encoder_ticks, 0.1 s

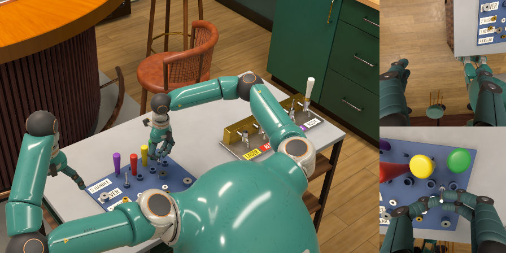R joints 116 40 -89 87 -81 77 -40, 520 -20 69, 1 0 -100, 36 -93 0, 0, tips 0 -10 130, 12 8 131, -12 5 130. L joints 133 124 -75 123 -58 115 -56, 276 422 307, -1 -1 -100, 0 -100 1, 126, tips 0 75 145, 12 -74 147, -12 -74 147. Torso joints 415. Base. Camera -745 634 1335, 67 -41 -62, -50 -87 4
3369,2501,1031,3038,1125,2926,1588,0,0,-10,130,12,8,131,-12,5,130,3564,3462,1197,3443,1388,3362,1410,126,0,75,145,12,-74,147,-12,-74,147,415,0,0,2048

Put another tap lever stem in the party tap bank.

3373,2570,1041,3093,1134,2940,1576,0,0,-8,128,12,4,129,-12,4,130,3564,3462,1197,3444,1388,3362,1412,126,0,75,145,12,-74,147,-12,-74,147,415,0,0,2048
